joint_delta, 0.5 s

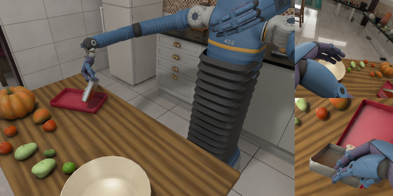R joints 13 72 -11 98 98 -61 77, 660 -530 164, 13 90 -42, 59 -41 -69, 0, tips 15 34 144, 24 48 143, 7 47 142, -9 36 58. L joints 65 45 -20 119 79 -82 90, 626 169 604, 4 -87 -49, -99 -10 10, 116, tips 15 27 139, 23 -111 142, 6 -111 142, -11 -111 137. Torso joints 436. Camera 1244 427 745, -61 -56 -55, -68 74 0

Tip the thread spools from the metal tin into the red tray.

R564430488358622381494500t502524497i496487494m499491495r500499500
